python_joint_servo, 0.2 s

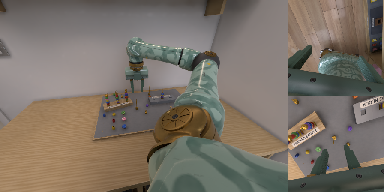R joints 71 110 -50 104 141 -118 105, 325 -584 998, 1 -3 -100, -92 -40 1, 38. L joints 9 -1 -16 99 37 -117 55, 384 147 582, 0 0 -100, 0 -100 0, 110. Torso joints 229. Base. Head -74 32. Camera 140 -86 1285, 24 -82 -53, -96 -28 0
right.servo_j([1.239, 1.916, -0.874, 1.819, 2.455, -2.067, 1.834])
right.gripper.move(0.038)
left.servo_j([0.155, -0.021, -0.283, 1.720, 0.642, -2.038, 0.959])
left.gripper.move(0.110)
torso.move(0.229)
base.move(0.000, 0.000, 0.000)
head.move(-1.283, 0.553)

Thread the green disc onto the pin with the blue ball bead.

right.servo_j([1.187, 1.794, -0.791, 1.850, 2.449, -2.102, 1.986])
head.move(-1.281, 0.554)
